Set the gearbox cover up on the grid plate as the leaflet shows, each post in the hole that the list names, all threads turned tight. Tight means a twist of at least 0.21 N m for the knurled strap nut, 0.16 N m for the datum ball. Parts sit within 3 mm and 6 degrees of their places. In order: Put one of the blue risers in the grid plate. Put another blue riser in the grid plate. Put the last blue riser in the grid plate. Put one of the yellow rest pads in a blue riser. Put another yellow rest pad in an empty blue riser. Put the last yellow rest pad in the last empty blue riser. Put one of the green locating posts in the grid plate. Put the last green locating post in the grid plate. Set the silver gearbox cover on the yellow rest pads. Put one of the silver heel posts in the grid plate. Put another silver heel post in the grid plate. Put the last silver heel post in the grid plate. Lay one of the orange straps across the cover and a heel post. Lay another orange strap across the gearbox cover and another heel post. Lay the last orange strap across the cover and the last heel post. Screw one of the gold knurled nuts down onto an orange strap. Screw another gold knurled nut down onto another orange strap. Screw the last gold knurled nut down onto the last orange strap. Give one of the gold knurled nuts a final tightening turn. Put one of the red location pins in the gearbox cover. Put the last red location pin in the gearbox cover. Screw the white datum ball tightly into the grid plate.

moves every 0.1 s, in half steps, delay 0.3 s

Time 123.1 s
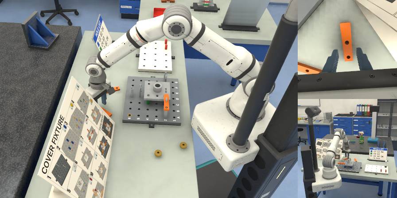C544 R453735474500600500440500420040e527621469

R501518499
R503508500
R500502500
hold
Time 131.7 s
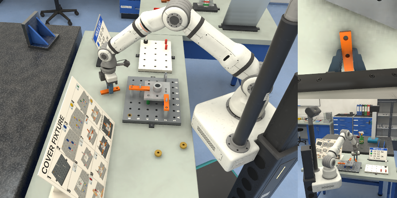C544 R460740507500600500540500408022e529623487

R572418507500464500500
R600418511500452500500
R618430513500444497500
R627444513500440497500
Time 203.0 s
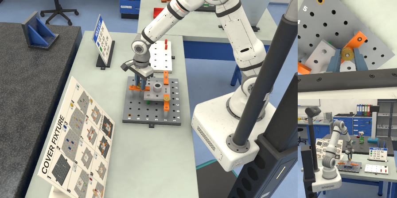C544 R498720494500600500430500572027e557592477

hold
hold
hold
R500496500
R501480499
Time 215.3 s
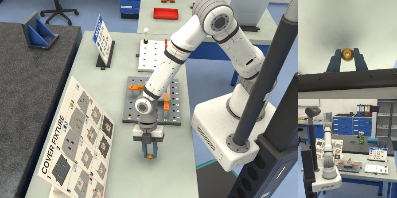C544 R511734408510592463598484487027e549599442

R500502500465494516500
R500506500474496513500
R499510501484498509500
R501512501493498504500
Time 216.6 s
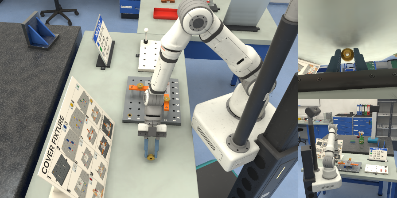C544 R511737409499571429600500498027e539606454

R500510500
R500500500
hold
hold
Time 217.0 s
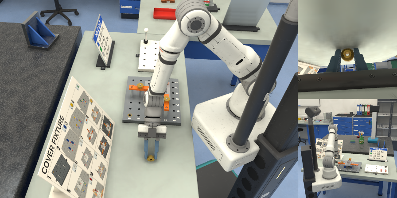C544 R511739409499571429600500498027e537608454

hold
hold
hold
R500500500500500500511
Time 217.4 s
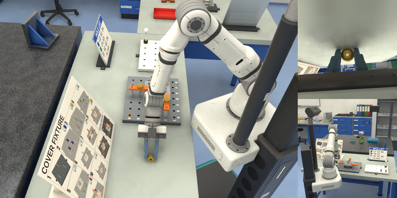C544 R511739409499571429600500498027e537608454

hold
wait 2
R500496500
R500482500
R501464501
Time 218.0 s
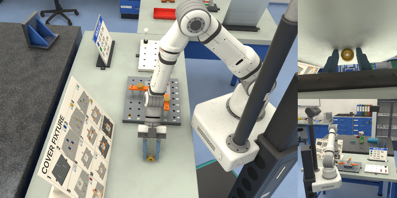C544 R511739409499571429600500498038e537608454

R501452501508500500500
R500450503517500501500
R501458504530500500500
R501468510540500499500
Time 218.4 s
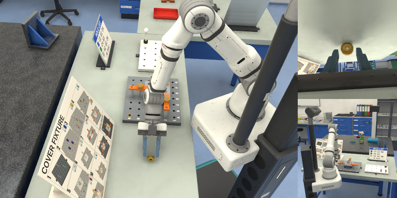C544 R511732410499572431600500498038e543602454

R500472508545500499500
R498472510547500500500
R498472510547500500500
R498472510545500499500
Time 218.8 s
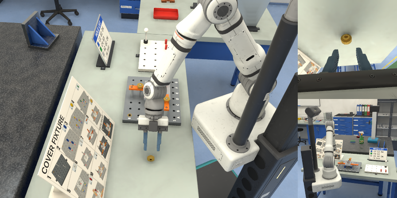C544 R511725411499588452600500498038e556592449

R500476511544500497500
R500480511540500499500
R498488510530502500500
R498494507520502501500
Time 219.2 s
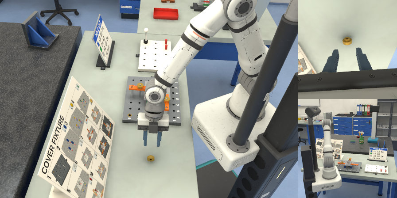C544 R511719413500598480600500498038e564589445

R498502504511500500500
R501508501
R501508501
hold
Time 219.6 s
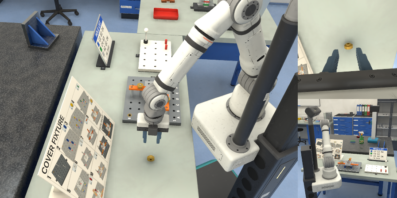C544 R511717414500600500600500498038e566588440

hold
hold
R500494497504500499509
R500488497513500499500
R500494494525500501500
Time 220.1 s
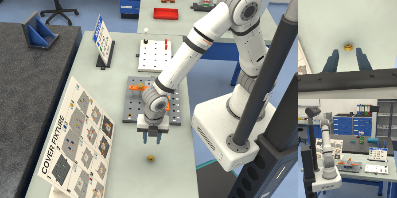C544 R511718415500600500600500498038e565589440

R502504493537500499500
R500510492544500500500
R499514493547500500500
R500516492548498499500
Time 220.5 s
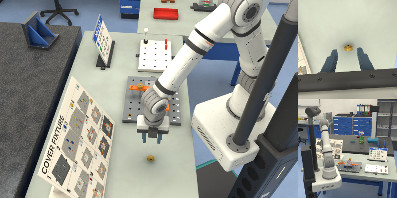C544 R511717414500599513600500498047e565591435

R500518492548498499500
R499520490547500500500
R500522492547500500500
R500522492543500499500
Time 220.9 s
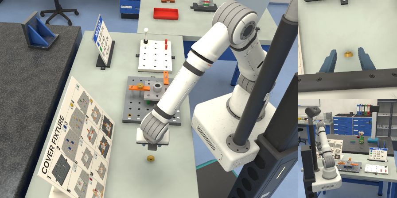C544 R511720412501589546600500498047e559600420

R500522492537500499500
R502522493527500500500
R502522496518500499500
R500518497510500499500
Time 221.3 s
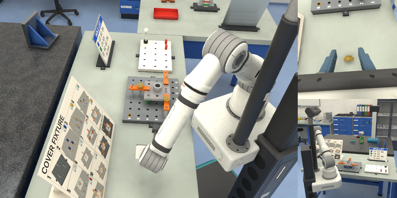C544 R511724410501571570600500498047e554611410

R500514500
hold
hold
hold
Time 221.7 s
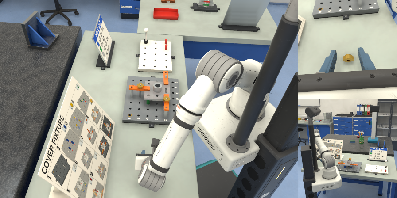C544 R511728409502560580600500498047e551621403

R499516501501500501500
R499530501504500502500
R500536500
R500534500
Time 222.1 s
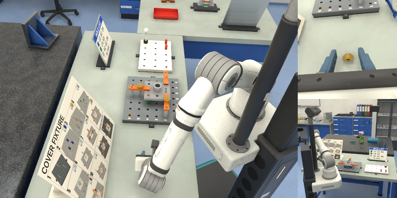C544 R511729409502560580600500498047e550622402

R500524500
R500514500
hold
hold
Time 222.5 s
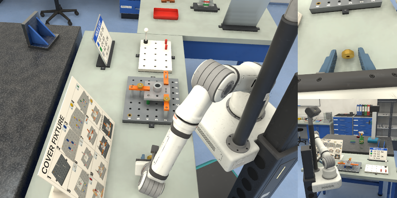C544 R511737409501558581600500498047e548628400

R500500500500500500471
hold
hold
hold
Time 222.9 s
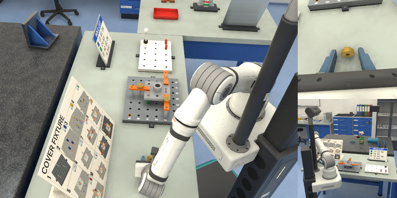C544 R511738409501558581600500498047e548628399

hold
hold
hold
hold
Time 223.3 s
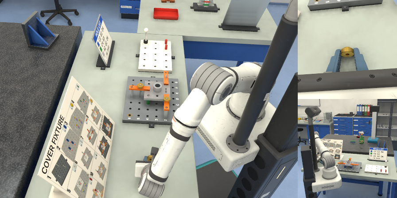C544 R511738409501558581600500498027e548628399

R501484501498502504500
R501470501494506514500
R500472500485516533500
R500482500477526554500
R499490501469534564500
R500494500466536567500
